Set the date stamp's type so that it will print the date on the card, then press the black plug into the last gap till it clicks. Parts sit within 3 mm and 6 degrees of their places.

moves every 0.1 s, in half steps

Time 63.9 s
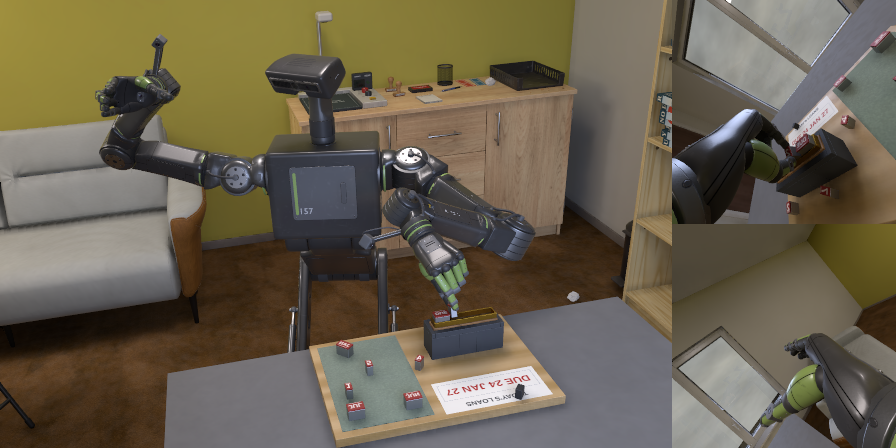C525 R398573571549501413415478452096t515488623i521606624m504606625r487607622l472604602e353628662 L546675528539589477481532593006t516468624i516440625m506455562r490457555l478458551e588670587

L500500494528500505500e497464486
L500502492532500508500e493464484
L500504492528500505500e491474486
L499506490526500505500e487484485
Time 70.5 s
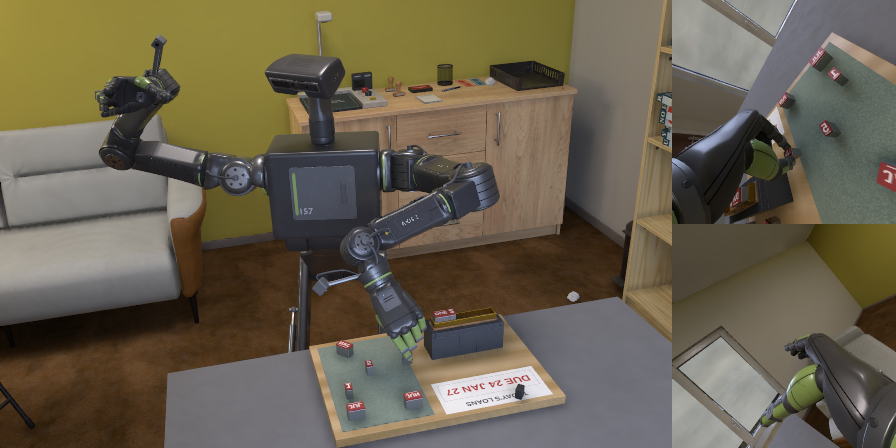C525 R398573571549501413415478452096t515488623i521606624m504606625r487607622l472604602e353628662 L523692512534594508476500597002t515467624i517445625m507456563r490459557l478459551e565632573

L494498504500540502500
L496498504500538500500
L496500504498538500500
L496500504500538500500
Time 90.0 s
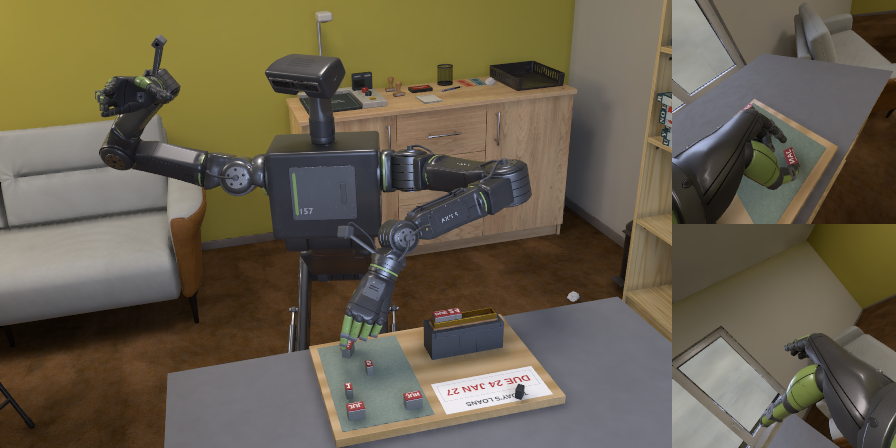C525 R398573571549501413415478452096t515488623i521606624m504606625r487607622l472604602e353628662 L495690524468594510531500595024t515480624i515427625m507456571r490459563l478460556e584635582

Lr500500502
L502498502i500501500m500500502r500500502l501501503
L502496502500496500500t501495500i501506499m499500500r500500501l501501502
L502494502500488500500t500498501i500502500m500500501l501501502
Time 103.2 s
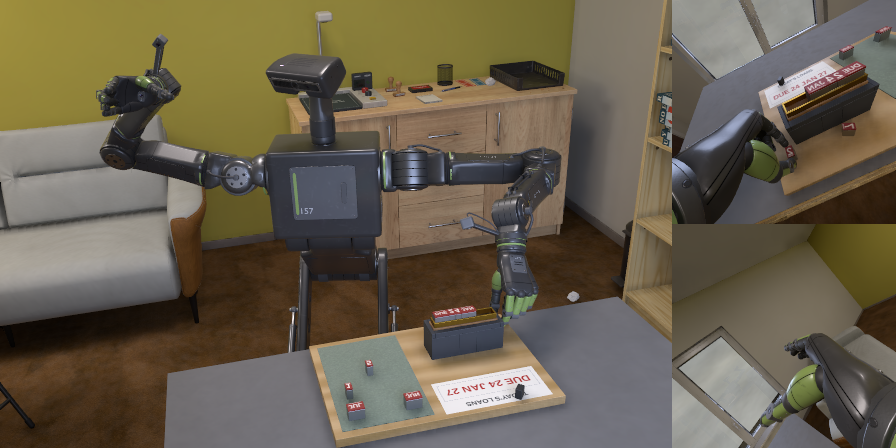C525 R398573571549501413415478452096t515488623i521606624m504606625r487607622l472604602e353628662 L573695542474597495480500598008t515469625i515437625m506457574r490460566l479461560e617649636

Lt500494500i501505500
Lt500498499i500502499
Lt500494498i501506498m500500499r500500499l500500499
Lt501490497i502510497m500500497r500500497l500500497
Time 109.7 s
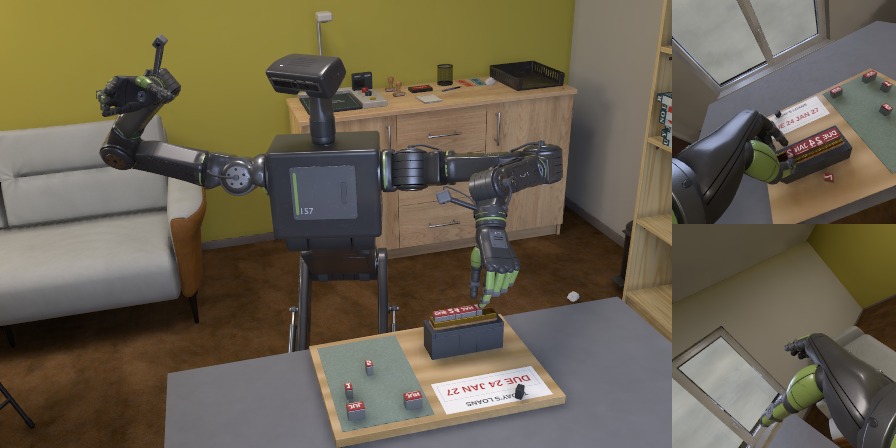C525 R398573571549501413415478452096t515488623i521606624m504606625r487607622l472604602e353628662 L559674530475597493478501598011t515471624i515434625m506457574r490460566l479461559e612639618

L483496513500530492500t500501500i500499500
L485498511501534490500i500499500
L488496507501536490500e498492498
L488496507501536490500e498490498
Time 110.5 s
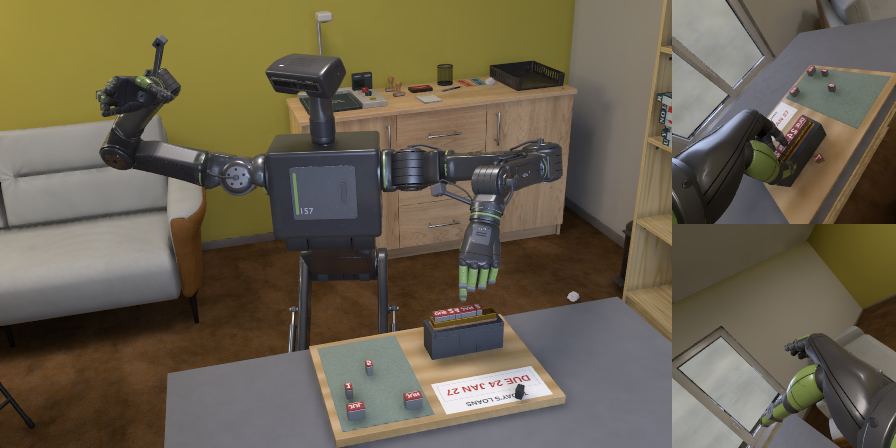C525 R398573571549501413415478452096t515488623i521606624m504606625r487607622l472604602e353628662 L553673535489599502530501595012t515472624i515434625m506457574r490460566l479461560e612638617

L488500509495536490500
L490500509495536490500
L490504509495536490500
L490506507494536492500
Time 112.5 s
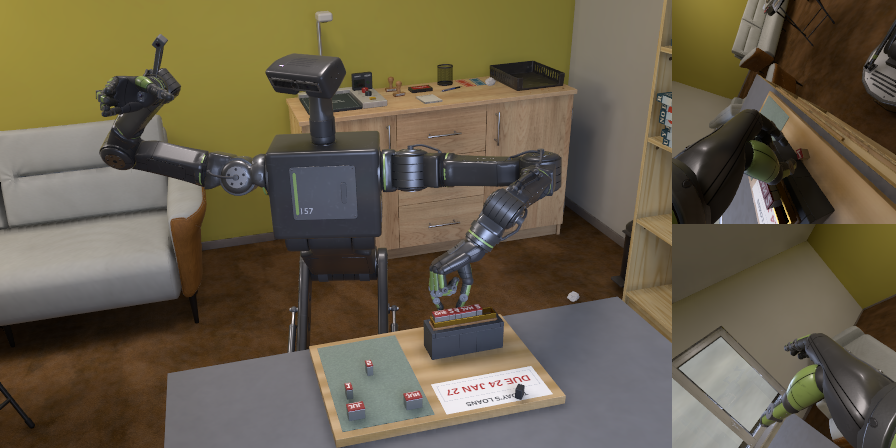C525 R398573571549501413415478452096t515488623i521606624m504606625r487607622l472604602e353628662 L547684540497596471599500490012t515472624i515434625m506457574r490460566l479461560e610642612

L500520502492532502500
L500522502494522502500
L500524500496512500500
L500514500498506500500
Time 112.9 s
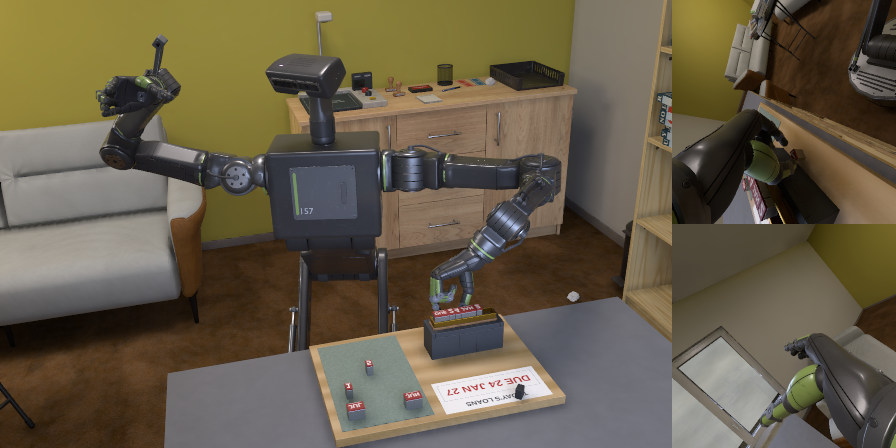C525 R398573571549501413415478452096t515488623i521606624m504606625r487607622l472604602e353628662 L547689540491594467596500473012t515472624i515434625m506457574r490460566l479461560e610644611

hold
hold
hold
hold
L500508496
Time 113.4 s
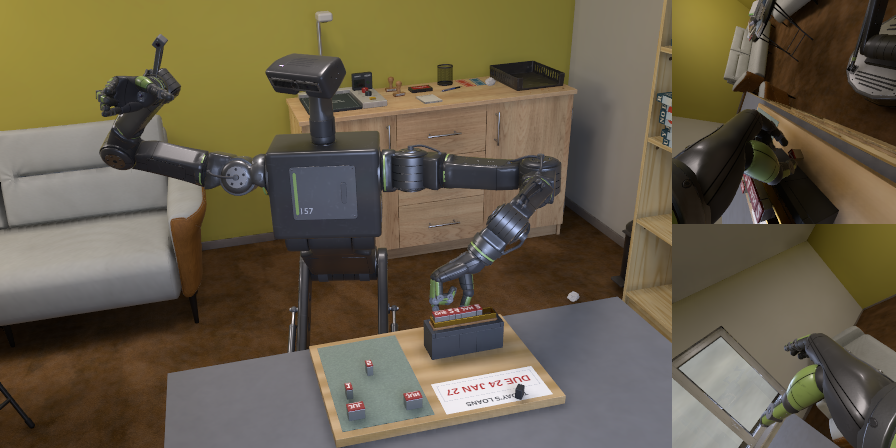C525 R398573571549501413415478452096t515488623i521606624m504606625r487607622l472604602e353628662 L547690540490594467596500472012t515472624i515434625m506457574r490460566l479461560e610644611

L500518492
L498520492e496498494
L498518492
hold
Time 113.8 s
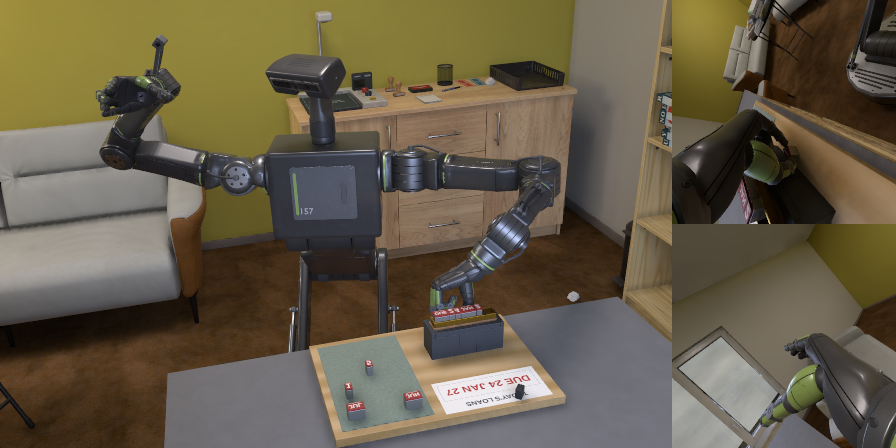C525 R398573571549501413415478452096t515488623i521606624m504606625r487607622l472604602e353628662 L547694538491594467596500472012t515472624i515434625m506457574r490460566l479461560e609644609

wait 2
L500500500
hold
Lt500496500i500504500
hold
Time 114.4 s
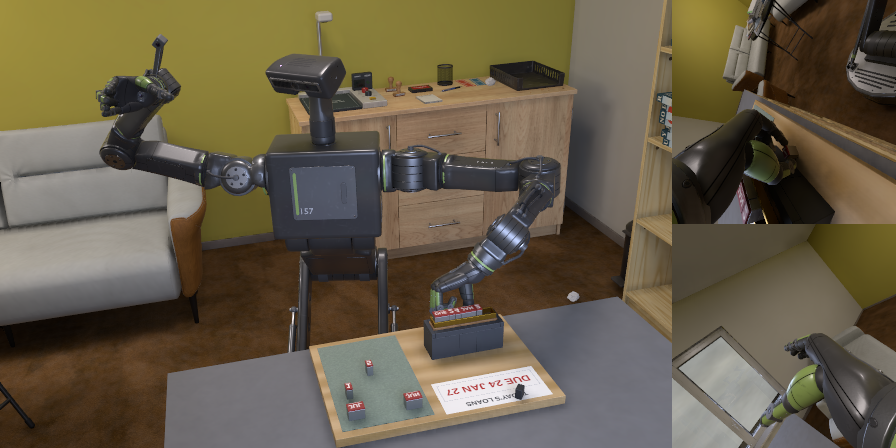C525 R398573571549501413415478452096t515488623i521606624m504606625r487607622l472604602e353628662 L547694538490594467596500472011t515471624i515434625m506457574r490460566l479461560e609645609

Lt500496500i500504500
Lt500496500i500504500
Lt500501500i500501500
Lt500497499i500504499r500500499
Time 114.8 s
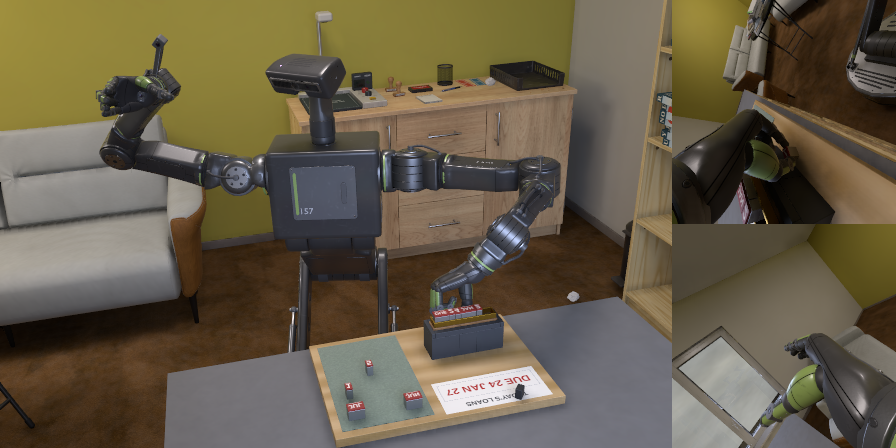C525 R398573571549501413415478452096t515488623i521606624m504606625r487607622l472604602e353628662 L547694538490594467596500472007t515469624i516437626m506457574r490460566l479461560e609645609

Lt501492497i501508497m500500497r500500497l500500498
L500498500t501489497i501510497l501500497
Lm500500497r500500497
Lt501489497m500500497r500500497l501499497
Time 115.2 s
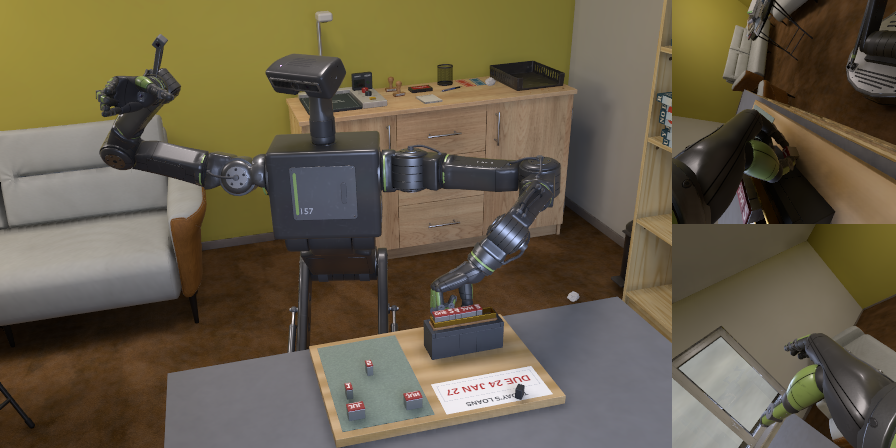C525 R398573571549501413415478452096t515488623i521606624m504606625r487607622l472604602e353628662 L547694538491594467596500472005t515467624i515439625m506456571r490460563l479461557e609645609

Lt501490497m500500497r500500497
Li502510497m500500497r500500497l500500498
Lm500500497r500500497l500500498
L500490504500498500500
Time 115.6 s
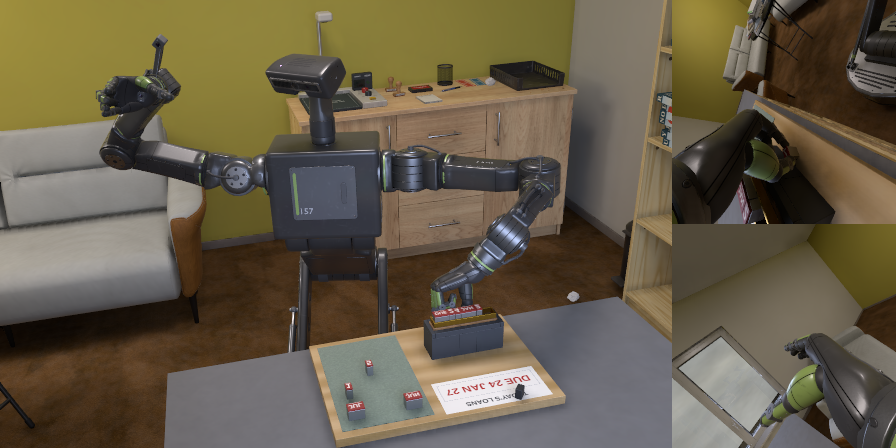C525 R398573571549501413415478452096t515488623i521606624m504606625r487607622l472604602e353628662 L547694538491594467596500472005t515467624i516439625m506456567r491460559l479460554e609645609

L500474508m500500497r499499498l500499498
L499464510500490502500
L500464508502476504500m500500497r500499498
L500468506502468506500m500499498r500499499l500499499
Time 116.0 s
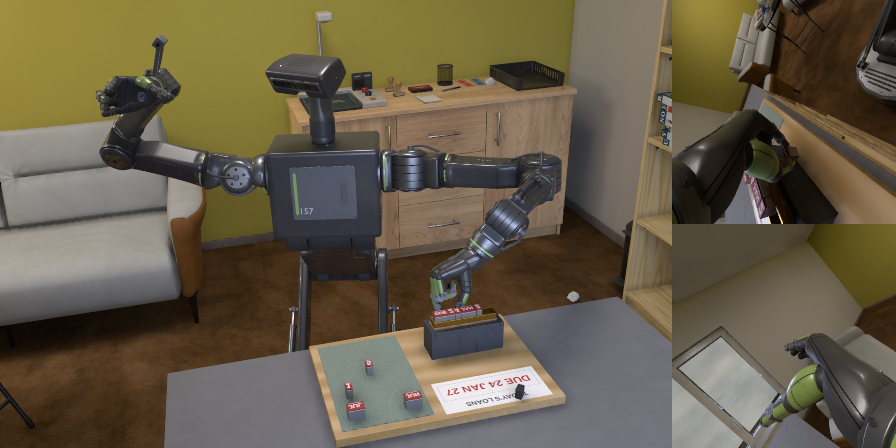C525 R398573571549501413415478452096t515488623i521606624m504606625r487607622l472604602e353628662 L547687540493594467599502484005t515467624i516439625m506456564r490459557l479459552e610644612

L500474506500464506500
L500480504500462508500
L500480504500462508500r500499499
L500480504500462506500
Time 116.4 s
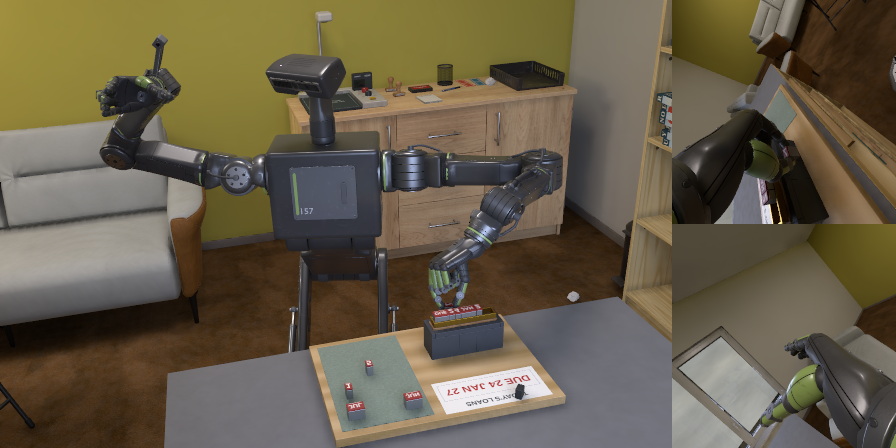C525 R398573571549501413415478452096t515488623i521606624m504606625r487607622l472604602e353628662 L547683541498594465599507512005t515467624i516439625m506455563r490458556l478459551e613644619

L502480502500462506500
L502482502498462508500
L502482502498462508500
L502480500498460506500
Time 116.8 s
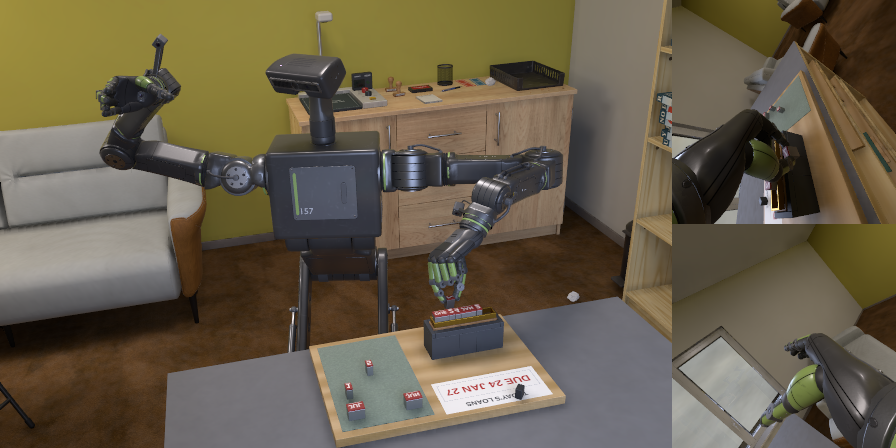C525 R398573571549501413415478452096t515488623i521606624m504606625r487607622l472604602e353628662 L548679541503593464591512540005t515467624i516439625m506455563r490458556l478459551e615645624

L504480500498460506500
L504482498498462506500
L506482498498462506500
L506484496496462506500
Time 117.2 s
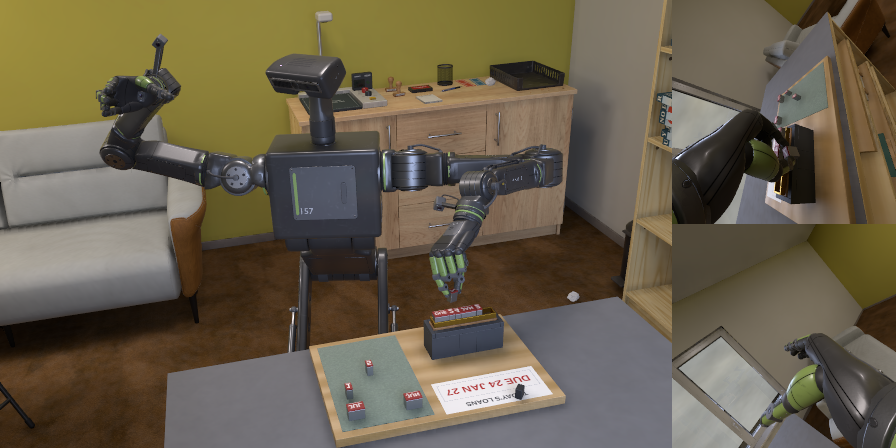C525 R398573571549501413415478452096t515488623i521606624m504606625r487607622l472604602e353628662 L549675541510593464575517564005t515467624i516439625m506455563r490458556l478459551e615645626

L506484494496462506500
L508486494496460504500
L510486493496460504500e495486488
L510490491494462504500
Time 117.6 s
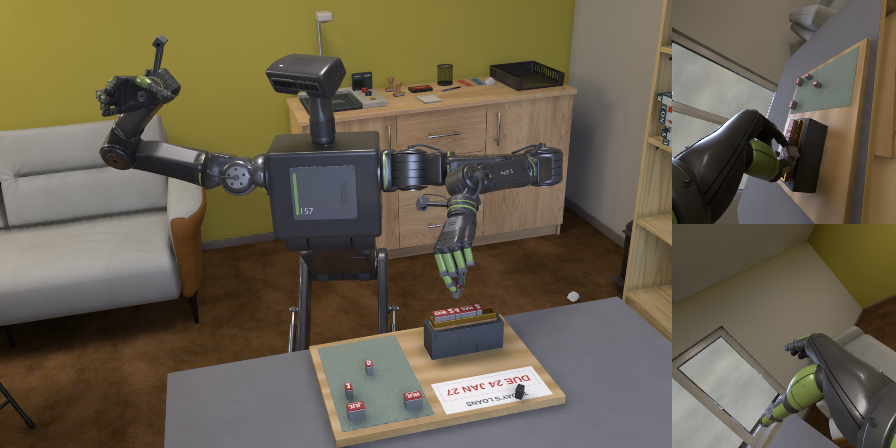C525 R398573571549501413415478452096t515488623i521606624m504606625r487607622l472604602e353628662 L551672540518592464553522582005t515467624i516439625m506455563r490458556l478459551e615643624

L511490489494462504500
L511494489496462504500
L513496487494462504500
L513498487494462502500
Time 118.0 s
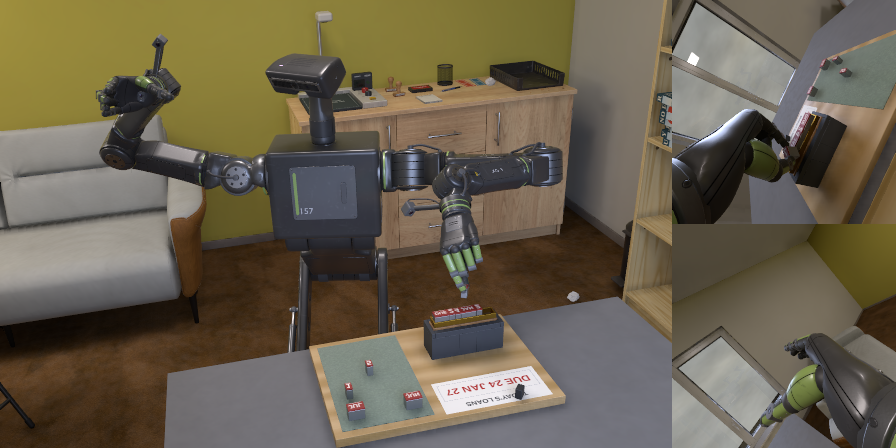C525 R398573571549501413415478452096t515488623i521606624m504606625r487607622l472604602e353628662 L554671537526591466528527592005t515467624i516439625m506455563r490458556l478459551e613641619

L513498489494460502500
L513496487494460502500
L513496487494462500500
L515498485494464500500e474482459
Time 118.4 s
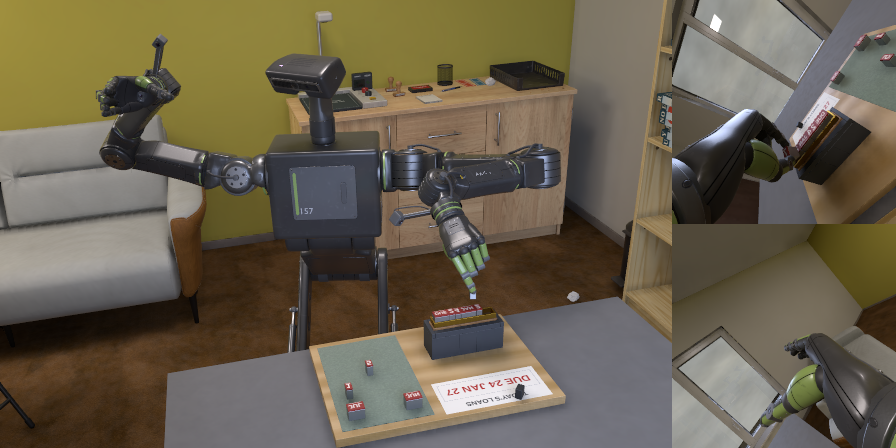C525 R398573571549501413415478452096t515488623i521606624m504606625r487607622l472604602e353628662 L557670535534589471500531595005t515467624i516439625m506455563r490458556l478459551e609639610

L517498483494464500500
L519498481496470500500
L521500481498480500500
L519502485498490498500
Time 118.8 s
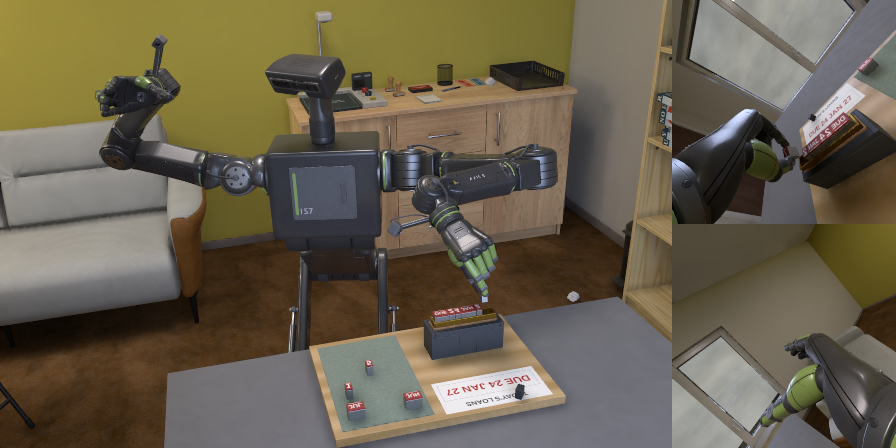C525 R398573571549501413415478452096t515488623i521606624m504606625r487607622l472604602e353628662 L562670531539588475482534592005t515467624i516439625m506455563r490458556l478459551e605636604

hold
hold
L500498500500500500500
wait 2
L500514502498496500500
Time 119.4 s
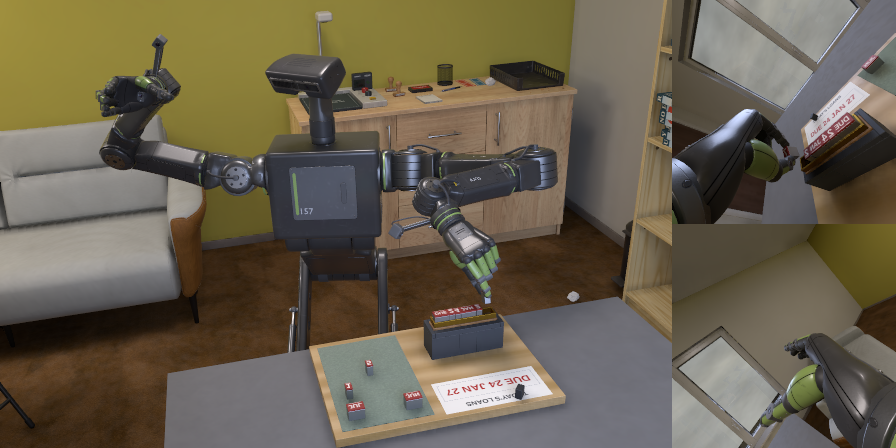C525 R398573571549501413415478452096t515488623i521606624m504606625r487607622l472604602e353628662 L562670530540588475481534592005t515467624i516439625m506455563r490458556l478459551e605636604

L498528504496494500500
L498526502
L500516502
L498508506502500500500
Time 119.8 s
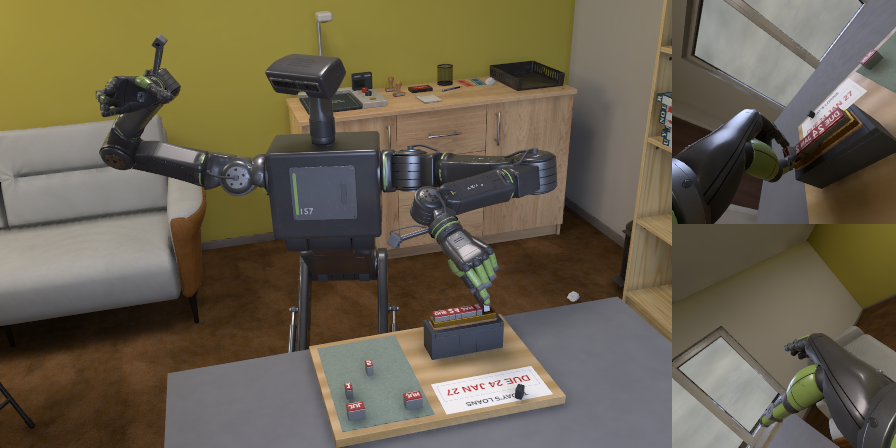C525 R398573571549501413415478452096t515488623i521606624m504606625r487607622l472604602e353628662 L562675531541588475479536591005t515467624i516439625m506455563r490458556l478459551e604638603

L498502508506500500500
L500500502518500503500
L502500494528500505500
L500502492532500508500
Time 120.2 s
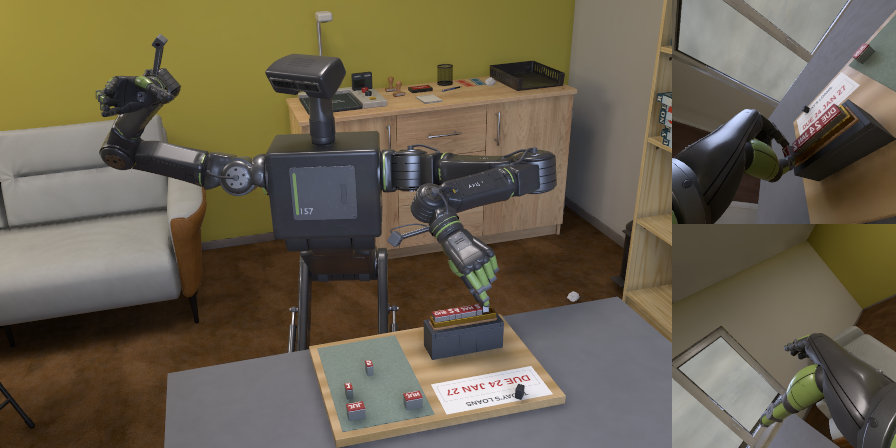C525 R398573571549501413415478452096t515488623i521606624m504606625r487607622l472604602e353628662 L562676531539591485478525594005t515466624i516438625m506455563r490458556l478459551e604637601

L498504492530500508500e487484485
L497506490526500505500e485484483
L497508490522500503500
L498508492514500503500
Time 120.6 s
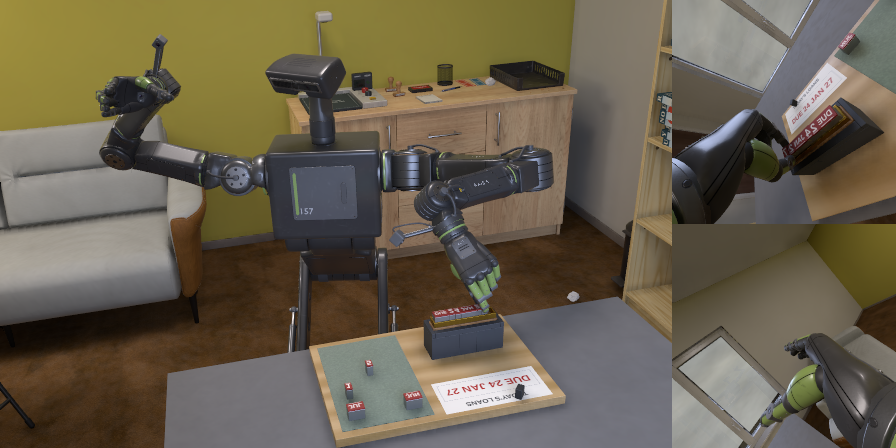C525 R398573571549501413415478452096t515488623i521606624m504606625r487607622l472604602e353628662 L561678530536593503477505597005t515466624i516438625m506455563r490458556l478459551e600635598

L500506496508500502500
Lt502491498r499499500
hold
hold
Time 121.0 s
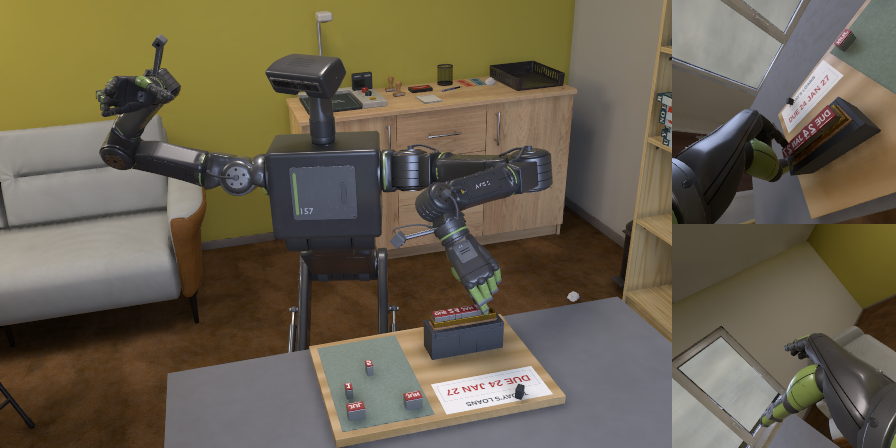C525 R398573571549501413415478452096t515488623i521606624m504606625r487607622l472604602e353628662 L561678529535594506477502597005t515467624i516438625m506455563r490457556l478459551e600635597

L502500498t502494498i501508497
L502498498t500498499i500502499
L500496500t500501500i500498500
L500494500t500503500i500496500
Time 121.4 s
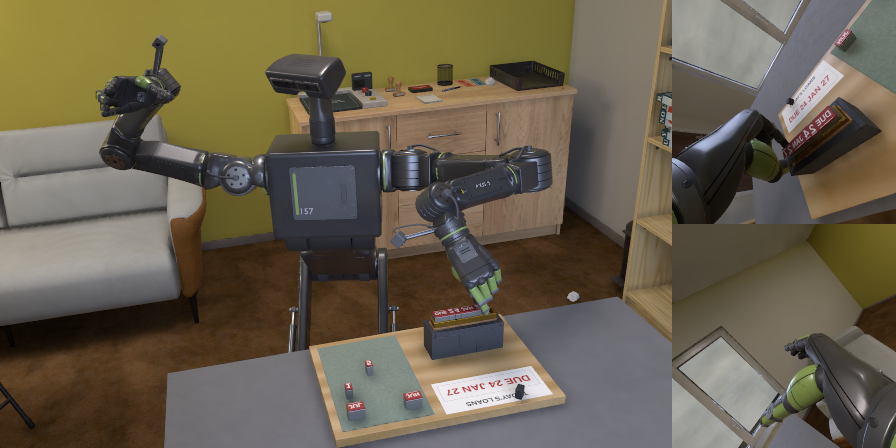C525 R398573571549501413415478452096t515488623i521606624m504606625r487607622l472604602e353628662 L561678529535594507477502597007t515468624i516437625m506455563r490457556l478459551e600635597

L502482496t500505500i500495500m500500501r500501500
L505472488500502500500t500510500i500492500m500499504r500500503l500501504
L508474468500510502500t500508500i499494500m500502507r500502506l500501503
L511484448500520504500m500502508r500501504l501502506
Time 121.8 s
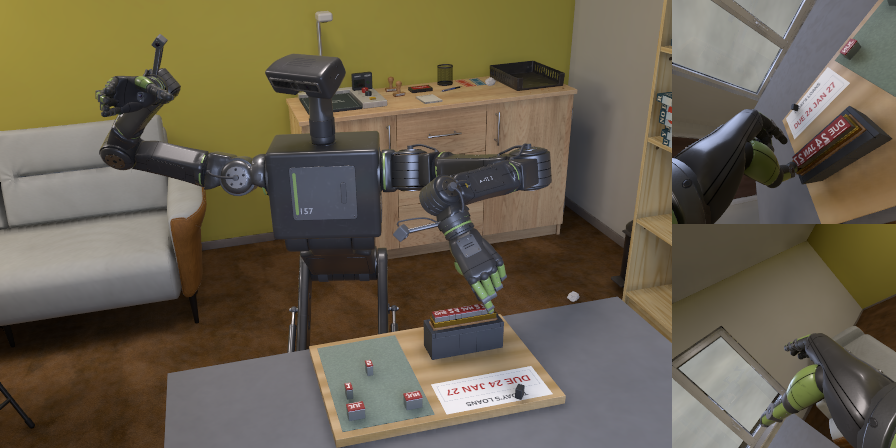C525 R398573571549501413415478452096t515488623i521606624m504606625r487607622l472604602e353628662 L562673524534594505482501598020t515477624i515429625m506456568r490459560l478460555e599633597

L513498445500528506500m500501506r501503504l501501504
L513506449500532508500m500500503r500502503l501501504
L514512453500534508500m500500502r500501503
L514516455500536508500m500500502
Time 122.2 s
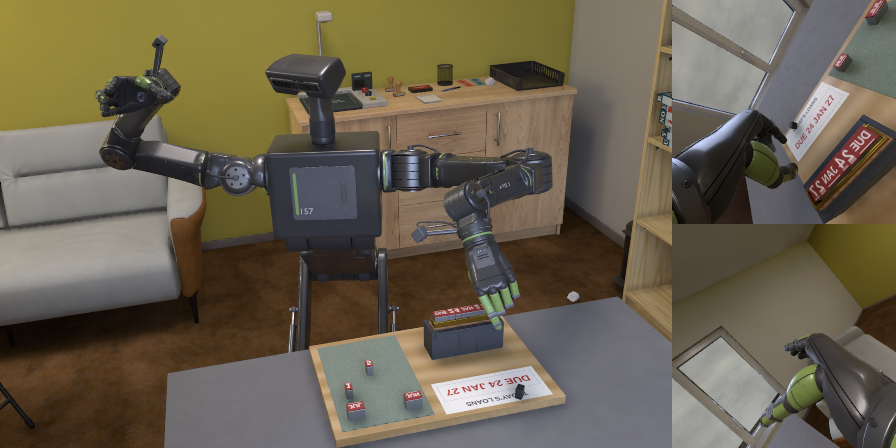C525 R398573571549501413415478452096t515488623i521606624m504606625r487607622l472604602e353628662 L565675512529596498506500600021t515478624i515428625m506457573r490461564l479461559e600636597

L512518455500536508500r500499501e504510502
L512518455500534508500r500499501
L512518453502534506500r500499501
L512520455502534506500
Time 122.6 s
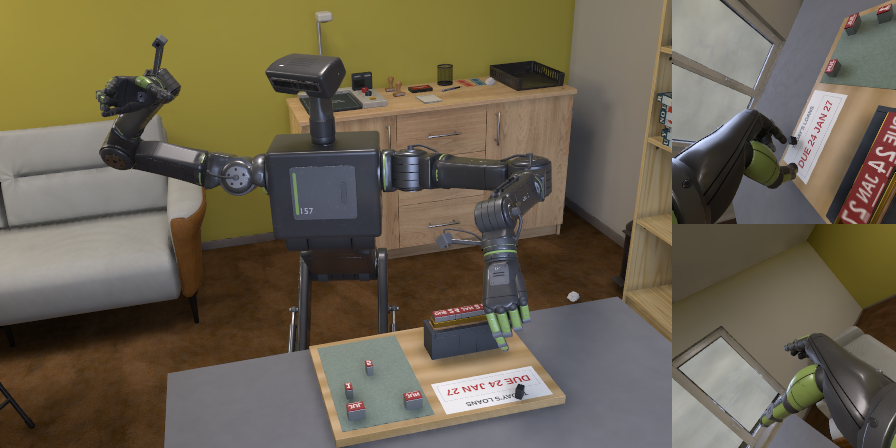C525 R398573571549501413415478452096t515488623i521606624m504606625r487607622l472604602e353628662 L567680502523597493532500595021t515478624i515428625m506457574r490460566l479461559e600638596

L510520454502534508500
L512522455502534506500
L512526453502532506500
L512530453502528504500
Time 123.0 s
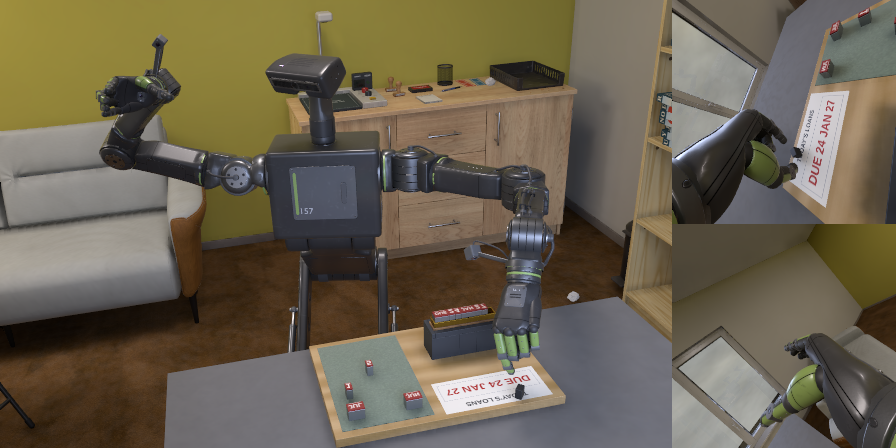C525 R398573571549501413415478452096t515488623i521606624m504606625r487607622l472604602e353628662 L569686492515598490553500584021t515478624i515428625m506457574r490460566l479461559e594642589

L510532464502518502500
L505528478
L502514492
L502502500
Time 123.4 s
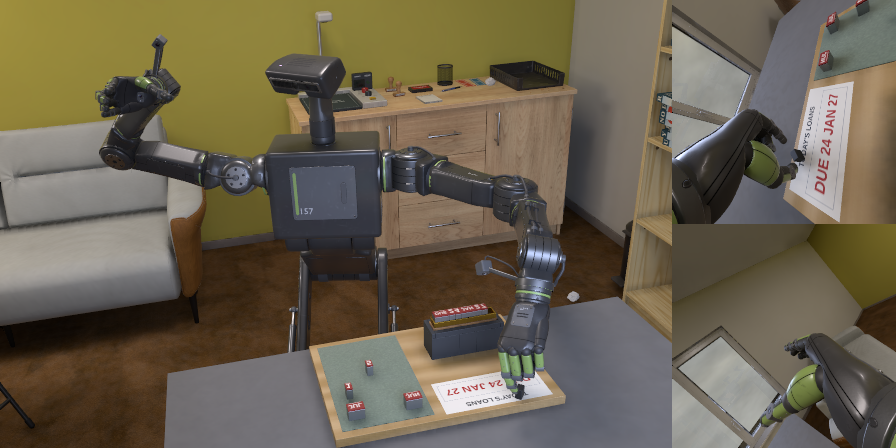C525 R398573570549501413415478452096t515488623i521606624m504606625r487607622l472604602e353628662 L570691487514599490558500581021t515478624i515428625m506457574r490460566l479461559e589646584

hold
hold
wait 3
L502496502
hold
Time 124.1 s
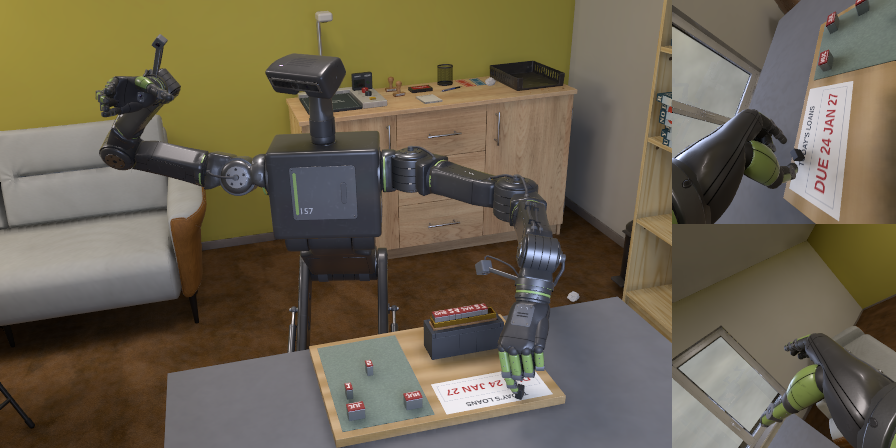C525 R398573571549501413415478452096t515488623i521606624m504606625r487607622l472604602e353628662 L571691487514598490558500582021t515478624i515428625m506457574r490460566l479461559e589646584

L500496502
L500496502
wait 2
L502504502500496500500t500496500i500504500
L502510500500492500500
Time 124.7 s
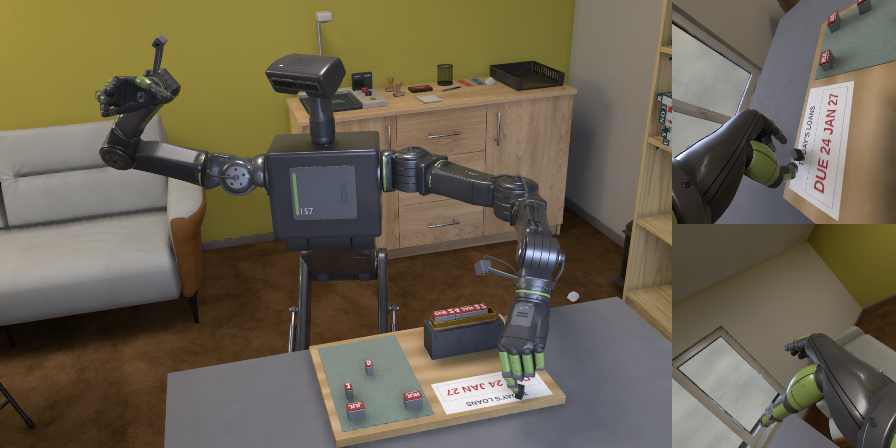C525 R398573571549501413415478452096t515488623i521606624m504606625r487607622l472604602e353628662 L571691487514598490556500583018t515476624i515430625m506457574r490460566l479461559e589646585

L502514500500490500500t500496500
L502516500500490500500t500497500i500504500
L502514500500490500500t500497500
L502510500500490500500t500497500i500504500
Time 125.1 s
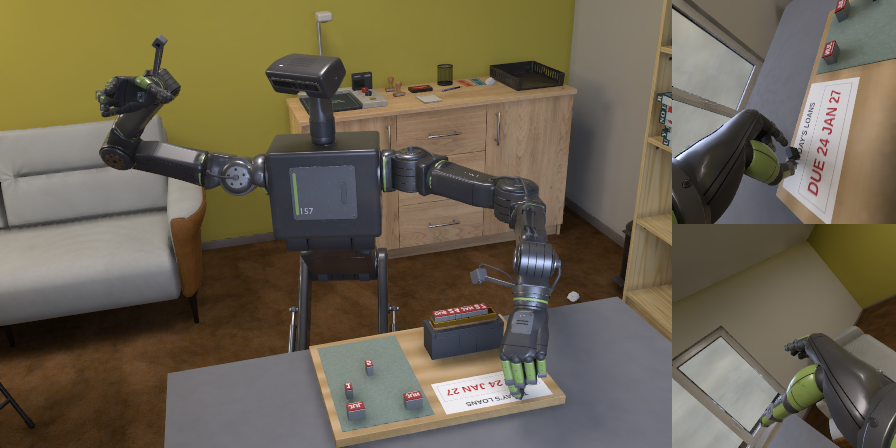C525 R398573571549501413415478452096t515488623i521606624m504606625r487607622l472604602e353628662 L571695487515598492550500587012t515472624i515434625m506457574r490460566l479461559e590647585

L502504500t500497500i500504500
Lt500497500i500504500
Lt500497500i500504500
Lt500502500i500504500
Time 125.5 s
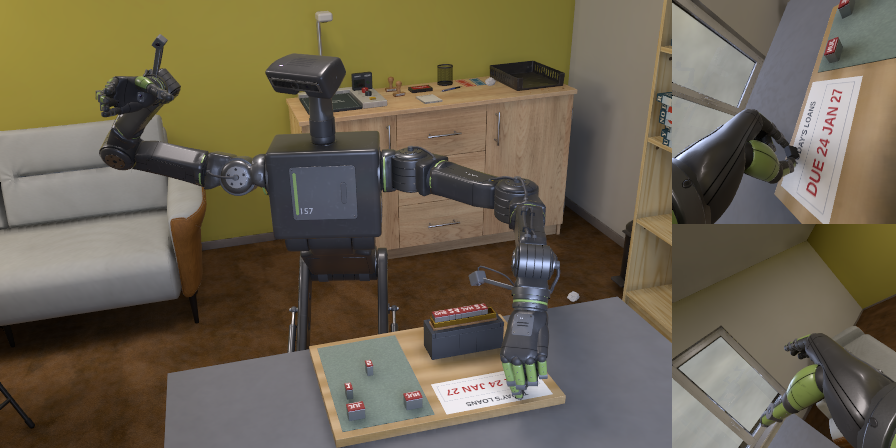C525 R398573571549501413415478452096t515488623i521606624m504606625r487607622l472604602e353628662 L571695487515598492549500587007t515470624i515438625m506457574r490460566l479461559e590647585

hold
Lt500496499i500503499
L500496502t501490498i501506497m500500497r500500498l500499498
L500482506t501488497i502509496r500500497l501500497e504488504
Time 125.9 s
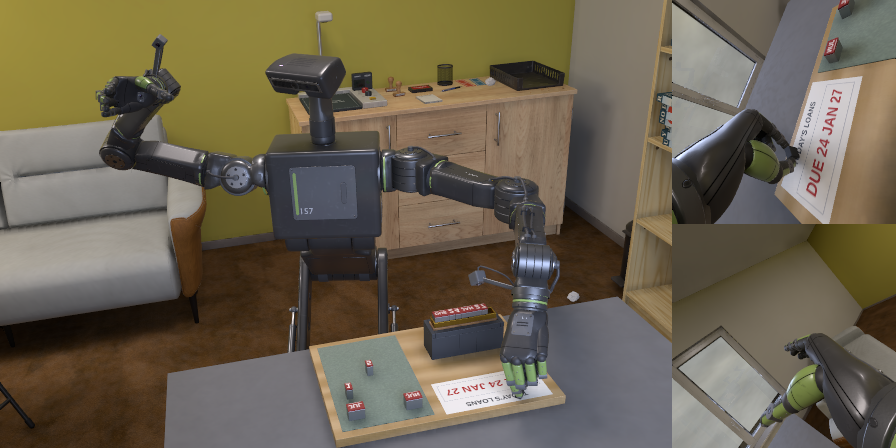C525 R398573570549501413415478452096t515488623i521606624m504606625r487607622l472604602e353628662 L571695487516598492549499587006t515469624i516440625m506457573r490460565l479461558e590647585

L499466512498498502500m500500497r500500497l501500497e512480509
L498452530496490506500m500500497r500500497l501500497e532476532
L500446546494482510500m500500497r500500497
L501450556491474514500m500500497r500500497l500500498
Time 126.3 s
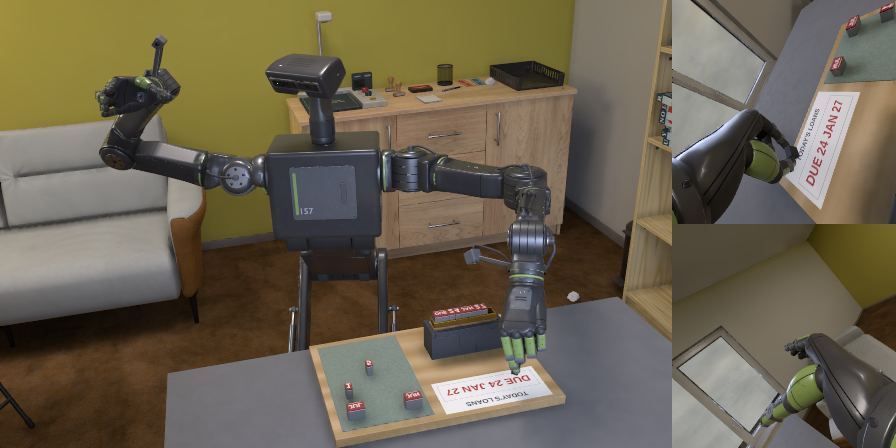C525 R398573570549501413415478452096t515488623i521606624m504606625r487607622l472604602e353628662 L571685494511599489540505592005t515469624i516440624m506457569r490460561l479461555e596642591

L499460558489470515500m500500497r500500497l500500498
L497466560489468515500
L497468562487468513500m500500497r500499498l500499498
L497472562487468513500
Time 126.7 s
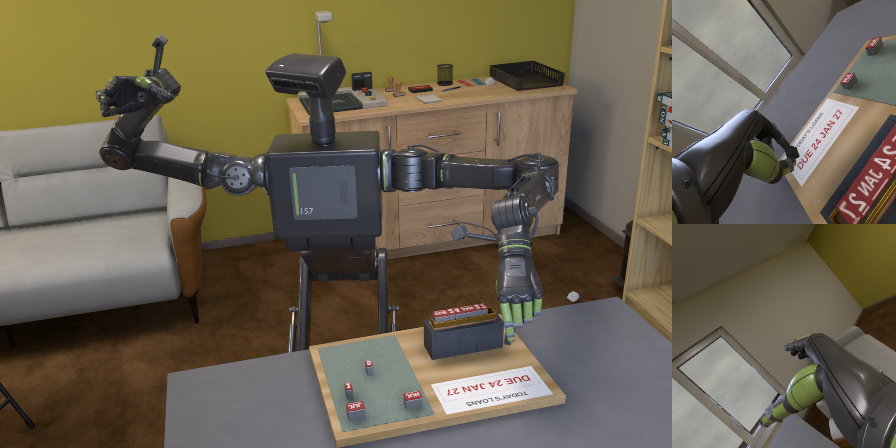C525 R398573571549501413415478452096t515488623i521606624m504606625r487607622l472604602e353628662 L570678507505598481516518597005t515469624i516440624m506456566r490459558l479460552e606642605

L497474562487468513500m500500497r500499498
L495476562485468511500
L495478564486468509500m500499498r499499499l500499499
L495478568486472509500
